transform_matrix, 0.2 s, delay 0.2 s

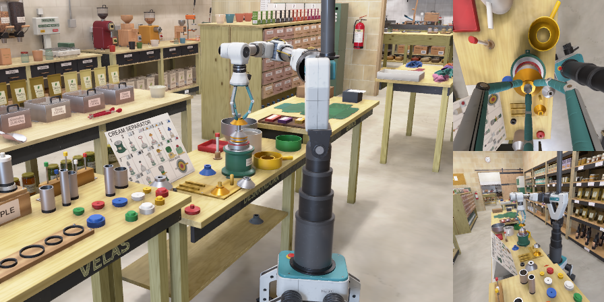R 348 -237 266, 0 0 -100, -57 82 0, 28, tips 0 -21 199, 17 9 199, -18 10 199. Base. Camera 128 1944 773, 12 -95 -29, -99 -13 0
matrix: -0.822 -0.570 0.000 0.348 -0.570 0.822 -0.001 -0.237 0.001 -0.001 -1.000 0.266; gripper: 0.028; thumb: 0.000 -0.021 0.199; index: 0.017 0.009 0.199; middle: -0.018 0.010 0.199
base: 0.000 0.000 0.000

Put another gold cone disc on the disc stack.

matrix: -0.822 -0.570 0.000 0.348 -0.570 0.822 0.000 -0.237 0.000 -0.001 -1.000 0.215; gripper: 0.013; thumb: 0.000 -0.017 0.197; index: 0.010 0.005 0.196; middle: -0.013 0.008 0.198
